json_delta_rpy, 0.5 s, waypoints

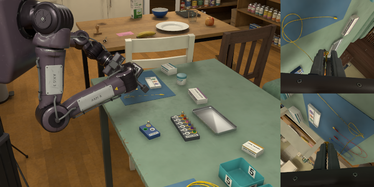R 451 -358 109, 82 11 -56, -54 46 -70, 3. L 476 -335 107, -1 -83 -55, 54 -47 70, 14. Camera -760 -753 731, 84 26 -48, 28 -96 -2

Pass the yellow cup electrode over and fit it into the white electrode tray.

{"right": {"position": {"x": 54.7, "y": -5.8, "z": -19.3}, "rotation": {"roll": -26.2, "pitch": 15.6, "yaw": 4.1}, "grip": 0.00}, "left": {"position": {"x": -5.6, "y": 140.3, "z": 47.6}, "rotation": {"roll": -0.4, "pitch": 0.0, "yaw": 0.1}}}
